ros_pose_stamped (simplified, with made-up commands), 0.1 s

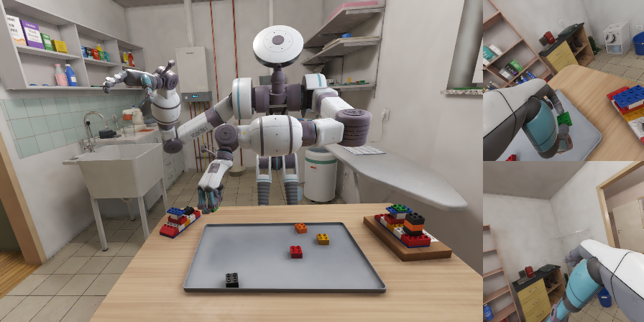R 568 -548 495, 82 20 -54, 45 -80 39, 119, tips 21 -14 152, 30 130 154, 6 130 155. L 714 -242 104, 2 1 -100, -97 22 -2, 13, tips 24 -34 134, 27 -79 136, 9 -55 81. Camera 1380 -53 482, -95 -12 -29, -11 99 -5
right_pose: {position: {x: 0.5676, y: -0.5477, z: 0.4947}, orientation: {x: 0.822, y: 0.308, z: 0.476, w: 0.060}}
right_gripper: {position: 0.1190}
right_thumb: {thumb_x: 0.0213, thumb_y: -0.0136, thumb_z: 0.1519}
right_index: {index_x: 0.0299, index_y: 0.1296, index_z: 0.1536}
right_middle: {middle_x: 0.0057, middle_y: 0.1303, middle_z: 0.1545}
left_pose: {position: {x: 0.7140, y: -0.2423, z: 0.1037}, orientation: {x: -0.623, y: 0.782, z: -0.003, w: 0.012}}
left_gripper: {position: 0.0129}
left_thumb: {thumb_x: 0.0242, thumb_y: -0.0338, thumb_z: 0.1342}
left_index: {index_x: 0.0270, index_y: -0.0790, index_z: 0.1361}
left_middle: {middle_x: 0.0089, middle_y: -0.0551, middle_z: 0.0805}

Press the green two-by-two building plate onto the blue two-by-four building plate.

right_pose: {position: {x: 0.5674, y: -0.5476, z: 0.4949}, orientation: {x: 0.821, y: 0.308, z: 0.477, w: 0.059}}
right_thumb: {thumb_x: 0.0212, thumb_y: -0.0135, thumb_z: 0.1519}
left_pose: {position: {x: 0.6987, y: -0.2942, z: 0.1027}, orientation: {x: -0.599, y: 0.801, z: -0.007, w: 0.010}}
left_gripper: {position: 0.0000}
left_thumb: {thumb_x: 0.0262, thumb_y: -0.0523, thumb_z: 0.1257}
left_index: {index_x: 0.0294, index_y: -0.0601, index_z: 0.1261}
left_middle: {middle_x: 0.0089, middle_y: -0.0551, middle_z: 0.0798}
